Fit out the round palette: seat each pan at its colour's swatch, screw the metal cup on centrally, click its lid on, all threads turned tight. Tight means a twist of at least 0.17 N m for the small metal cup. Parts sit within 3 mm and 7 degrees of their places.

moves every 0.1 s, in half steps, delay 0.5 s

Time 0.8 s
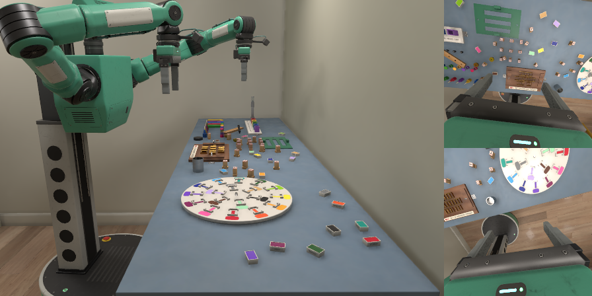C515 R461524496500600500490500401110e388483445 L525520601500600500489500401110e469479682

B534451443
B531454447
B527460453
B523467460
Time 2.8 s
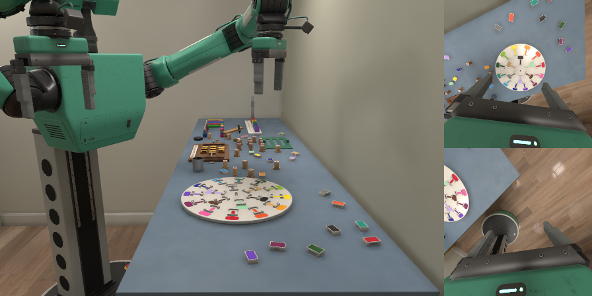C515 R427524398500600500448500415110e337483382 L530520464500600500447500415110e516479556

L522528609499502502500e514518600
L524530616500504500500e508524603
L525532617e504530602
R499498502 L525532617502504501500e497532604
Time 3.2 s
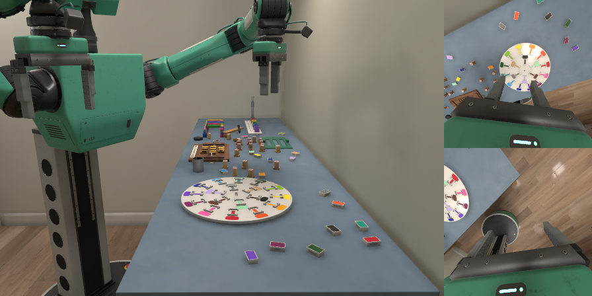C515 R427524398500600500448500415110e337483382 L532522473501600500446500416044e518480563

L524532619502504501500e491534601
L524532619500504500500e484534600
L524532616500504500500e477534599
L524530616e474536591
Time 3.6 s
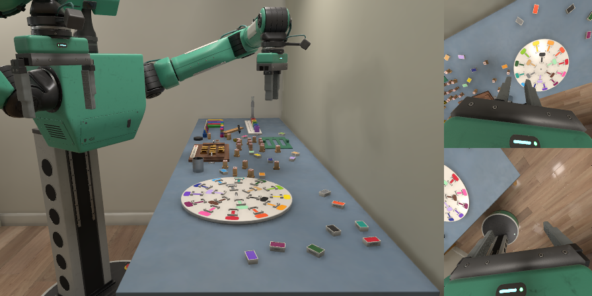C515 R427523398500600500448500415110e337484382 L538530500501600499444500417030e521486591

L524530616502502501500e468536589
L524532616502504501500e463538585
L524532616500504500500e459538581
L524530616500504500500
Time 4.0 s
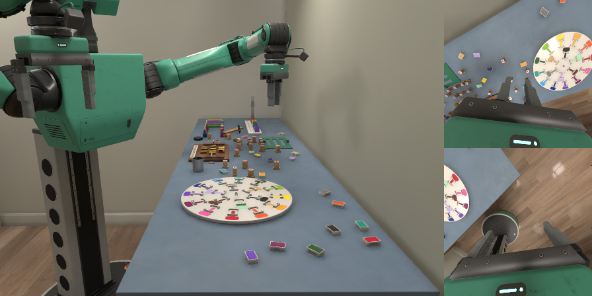C515 R427523398500600500448500415110e337483382 L544538526500600499441499419030e517493615

L524530616
L525532615501504498500
L525532615
L525532615500504500500
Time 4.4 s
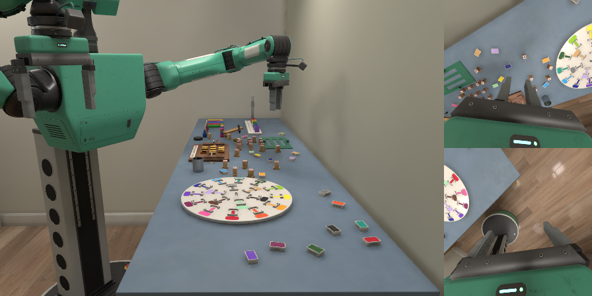C515 R427523398500600500448500415110e337483382 L549544548500600499440499420030e511500630

L524530616
L524530616500502500500
L523532613501504498500
L523532613
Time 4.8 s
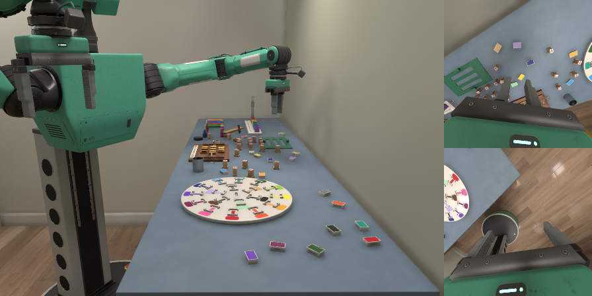C515 R427523398500600500448500415110e337483382 L554552574500600499437500422030e500509647

L525530615501504498500
L524530616
L522530615500504500500
L524532616
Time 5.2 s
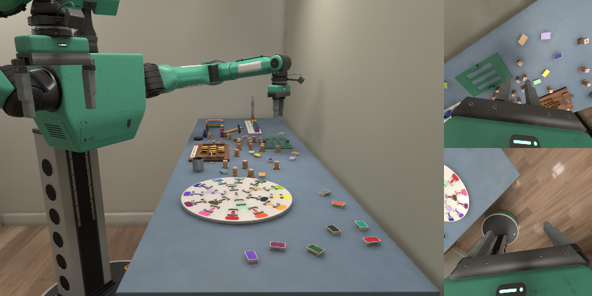C515 R427523398500600500448500415110e337483382 L560559600500600499436499423030e489516657

L525530615501502498500
L525530615501504498500e501506498
L523530613
L523530610501504498500
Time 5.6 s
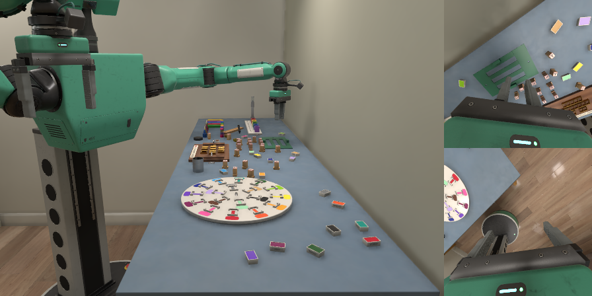C515 R427523399500600500448500415110e337483382 L567567629500600499433499426030e480520664

L523528605
L521526592503502500500
L518522571e534490476
L512520547501502498500e527492481
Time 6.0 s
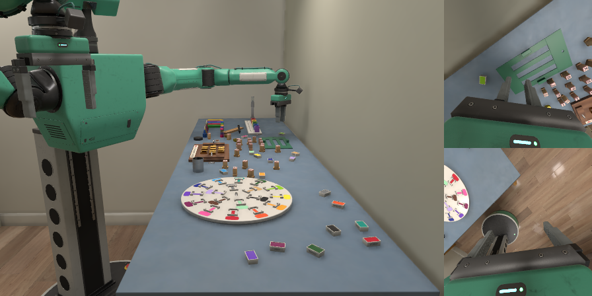C515 R427524399500600500448500415110e337484382 L571574652500600499431499427030e479520664

L506520527e517496486
L501518511e511500491
L499514502e505500497
L498510499e504500498
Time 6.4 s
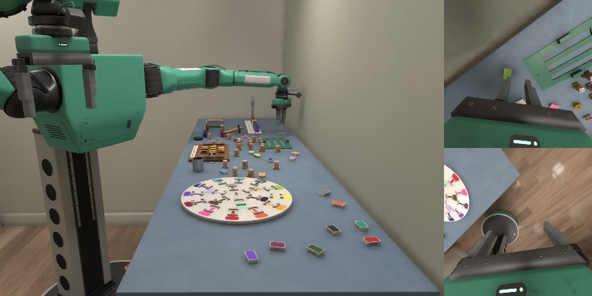C515 R427523399500600500448500415110e337484382 L576581674499600499430499429030e484520661

L498506499e504500498
Le503500497
hold
hold
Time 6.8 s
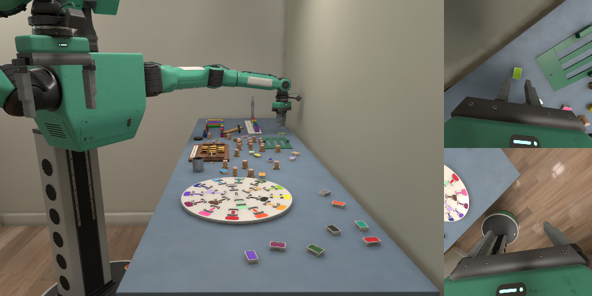C515 R427523399500600500448500415110e337483382 L578586680500600499429499429030e488519658

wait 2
L497494497
hold
L496494499
hold
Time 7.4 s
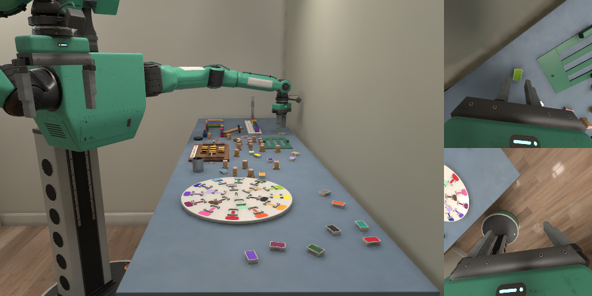C515 R427523399500600500448500415110e337483382 L578588680500600499429499429030e488519658

hold
hold
hold
hold
L503510497501500498500
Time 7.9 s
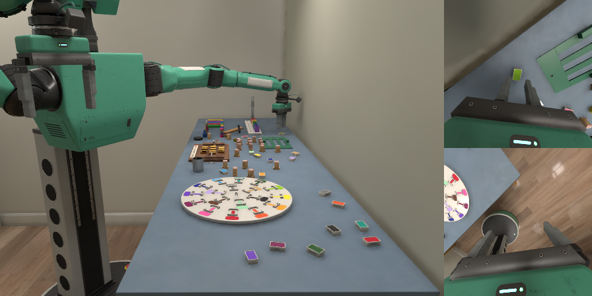C515 R427523399500600500448500415110e337483382 L578587680500600499429499429030e488519658

L507522498
L506526500
L500526500
L496518499
L496508499501502498500
L497502500
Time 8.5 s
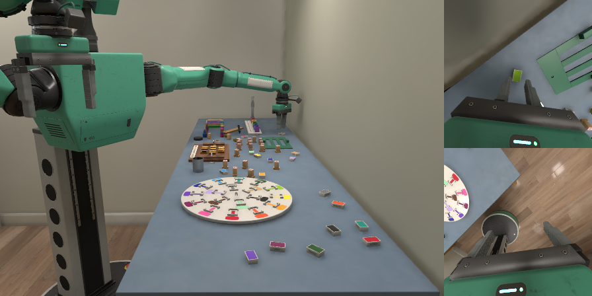C515 R427523399500600500448500415110e337483382 L578589679500600500429500429030e488519658

L497500500500500500500
hold
L498496499500500500484
hold
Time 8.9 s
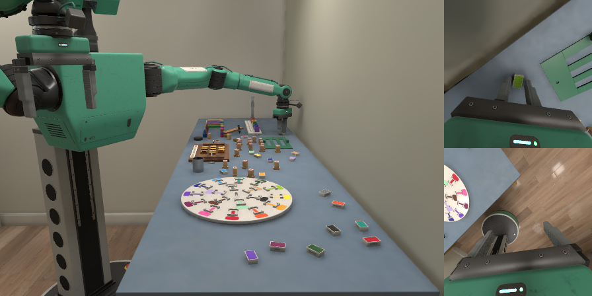C515 R427523399500600500448500415110e337483382 L579595679500600500429500429030e490520656

hold
hold
hold
L497496500500500500493
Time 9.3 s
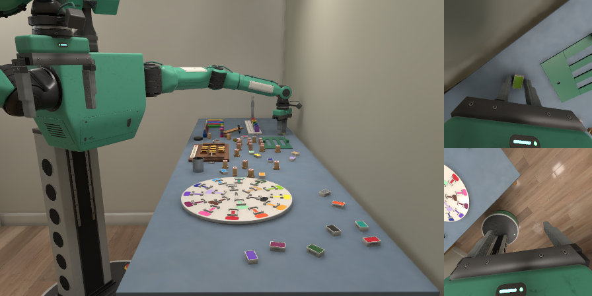C515 R427523399500600500448500415110e337483382 L579595679500600500429500430030e490520656

L497496500500500500504
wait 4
L497484497
L497466497
L497444497500498500500
L495430485500496500500
L486440446500490500500
L476460405500482500500
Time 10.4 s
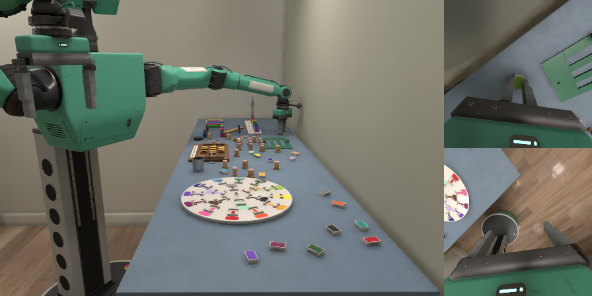C515 R427523399500600500448500415110e337483382 L579595679500600500429500430018e491520656

L471480384500480500500
L469494377499480502500
L470500376499480502500
L470500376497478500500
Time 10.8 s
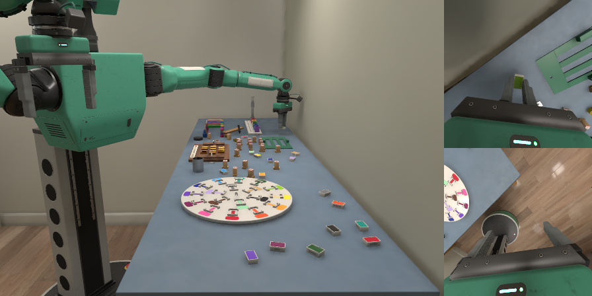C515 R427523399500600500448500415110e337483382 L579584678500600500430500429018e488519658

L470500376497478500500
L469500377499480502500
L470498376499480502500
L470498376499480502500
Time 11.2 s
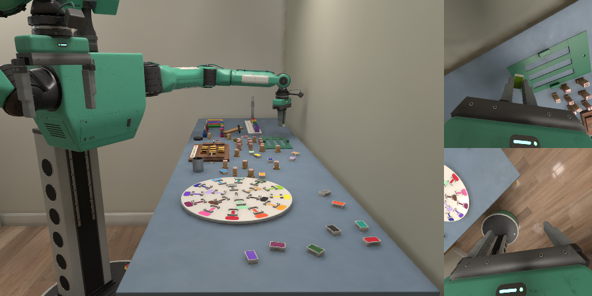C515 R427523399500600500448500415110e337483382 L573579655501600501441501419018e480519663

L470500376499480502500
L470500376497478500500
Re503500500 L469498377497478500500e546488463
L470498379499480502500
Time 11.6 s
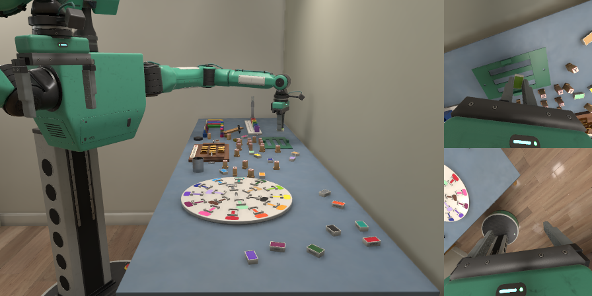C515 R427523399500600500448500415110e337483382 L567579624501600501456501410018e482519662

L472494380500480500500
L469500380500480500500
L472498380500480500500
L472498380500478500500e558486431
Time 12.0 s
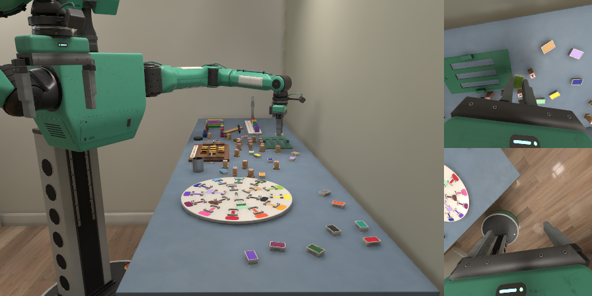C515 R427523398500600500448500415110e337483382 L562579600500600500470500405018e488518658

L470498379498478499500e557484422
L472498380498480499500e555486415
L472498380499480502500e553492408
L472496380499480502500e549494405
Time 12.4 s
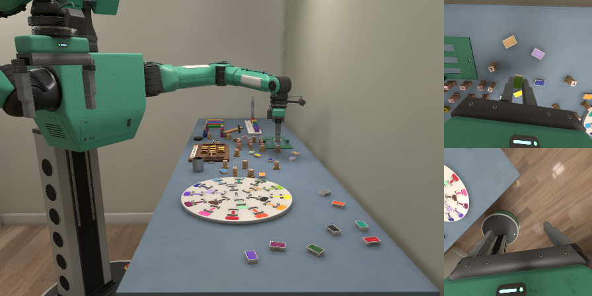C515 R427523398500600500448500415110e337483382 L555579573500600500485500401018e500516647

L472498380498480499500e543494402
L472498380498480499500e538496395
L472498383498478499500e532494390
L472498383498480499500e525494389
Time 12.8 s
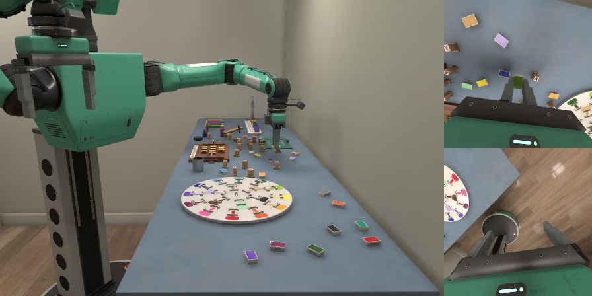C515 R427523398500600500448500415110e337483382 L549579542500600500503500400018e515512625

L472498383498480499500
L474500387498480499500
L478508404500484500500
L482516426500488500500
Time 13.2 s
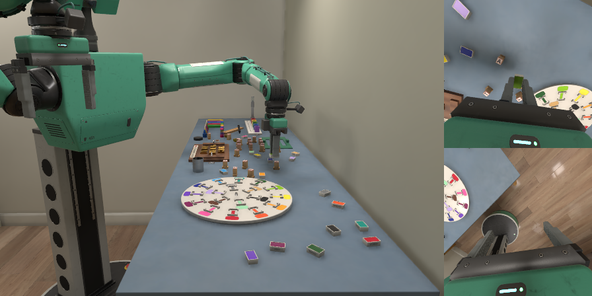C515 R427523398500600500448500415110e337483382 L544579518500600500517500401018e522511609

L490524457498490499500e499510449
L495528482498494499500
L497524497
L499520502
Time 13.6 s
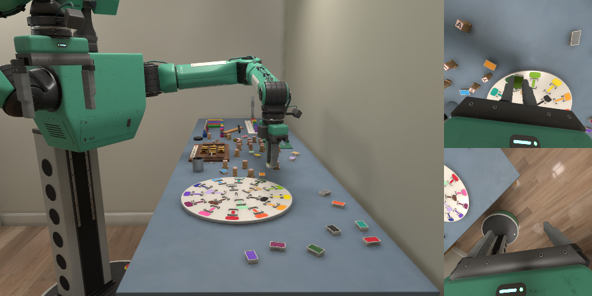C515 R427524398500600500448500415110e337483382 L538579492500600500532500405018e527511584

L500512503
L500506503
hold
hold
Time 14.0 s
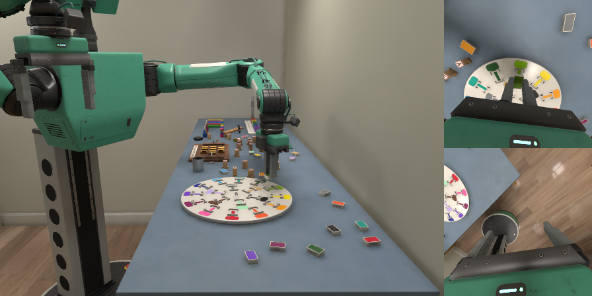C515 R426524398500600500448500415110e336483382 L535585480500600500539500408018e527514572

hold
hold
hold
L500500506
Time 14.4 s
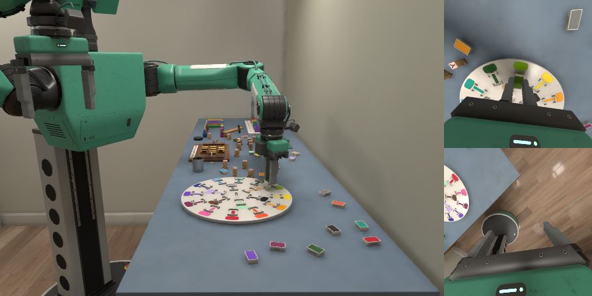C515 R427524398500600500448500415110e336483382 L535588480500600500539500408018e527515572

hold
L499500504
hold
hold
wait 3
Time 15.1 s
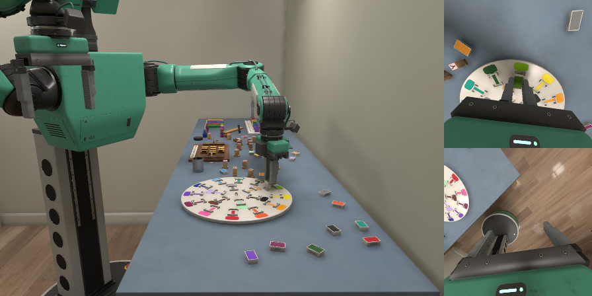C515 R427524398500600500448500415110e336483382 L535588481500600500539500408018e527515572

L500500500498498499500
L500502497
L498506499
L499510502
L499512502
L499512502
L499508502
L499504502500500500511
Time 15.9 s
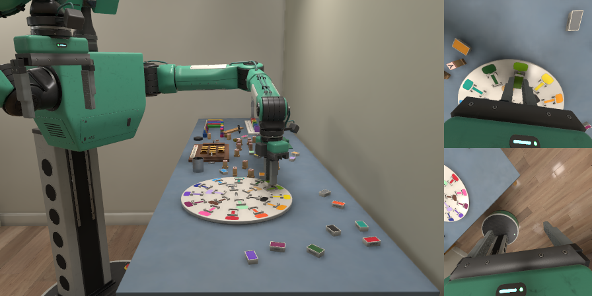C515 R427524398500600500448500415110e336483382 L535588480501600499540499408018e527515572

hold
hold
hold
hold
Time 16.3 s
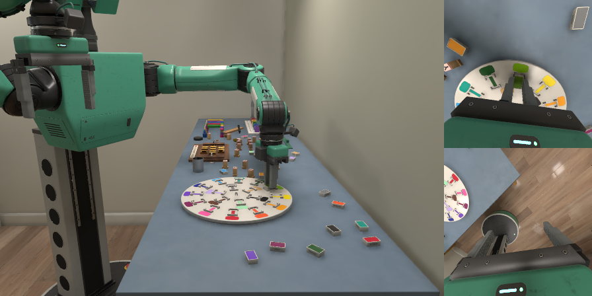C515 R427524398500600500448500415110e336483382 L535591480501600499540499408018e527517572

hold
L500484503
L500470506498498499500
L505456515498494499500
L511452533500490500500e500474527
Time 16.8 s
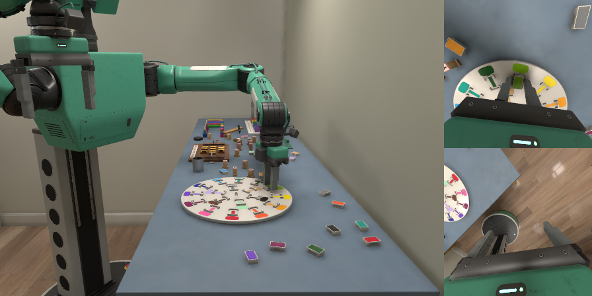C515 R427524398500600500448500415110e336483382 L535592480500600500540499408029e527517571

L524462564502484501500e500476555
L536478592500478500500e498490578
L541492608499476502500e494498595
L543498612499476502500e489504594
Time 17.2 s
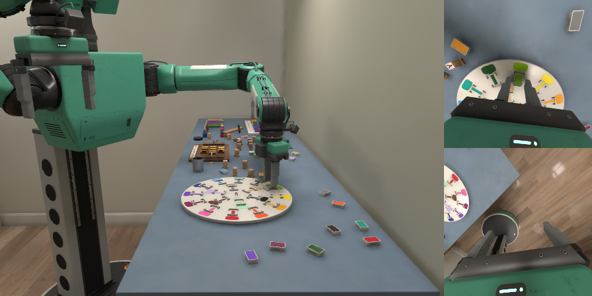C515 R427524398500600500448500415110e336483382 L536588481501600499541499409029e527516572

L543498609500474500500e484500592
L541500608502474501500
L543498609502476501500
L543498609500476500500
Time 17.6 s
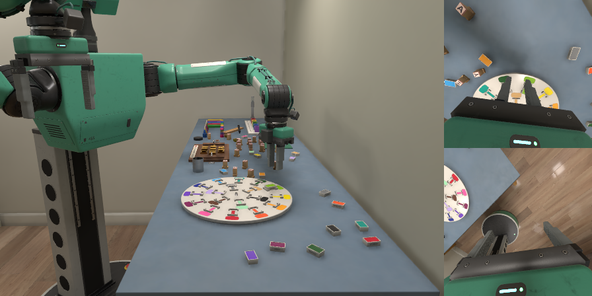C515 R427524398500600500448500415110e336483382 L542581496501600499553499415029e526511585

L542500611500476500500e472500571
L543500609501476498500
L540498604501476498500
L537500598502476501500
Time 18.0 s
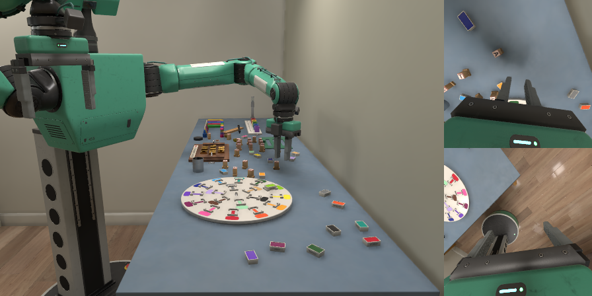C515 R427523398500600500448500415110e337483382 L553581523500600499570499429029e521512611

L533502581500480500500
L526504562500486500500
L516510543500490500500
L507514525501494498500
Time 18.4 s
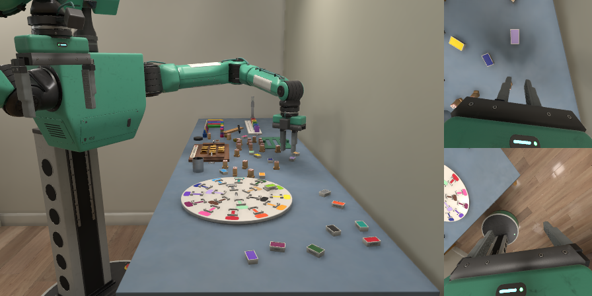C515 R427523398500600500448500415110e337483382 L561581545501600499581499441029e516512624

L504516511
L500514503
L497510500
L496506499
